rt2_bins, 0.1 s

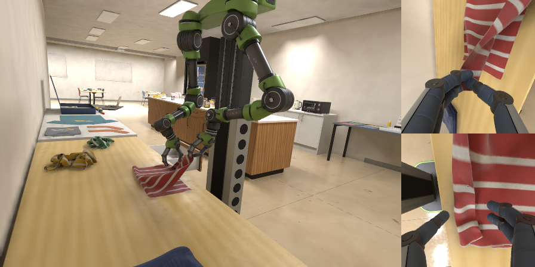R 225 -81 855, 7 19 -98, 100 -1 7, 63, tips 0 -40 145, 12 39 147, -12 39 147. L 227 127 967, 76 -1 -64, -64 0 -76, 0, tips 0 1 143, 12 -1 145, -12 -6 148. Base. Camera 784 1032 1309, -54 -81 -21, -84 54 7

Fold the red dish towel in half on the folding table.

0 128 131 125 136 128 129 143 128 130 128 128 127 128 128 127 128 128 128 128 128 128 128 255 128 128 128 128 128 128 128 128 128 128 128 128
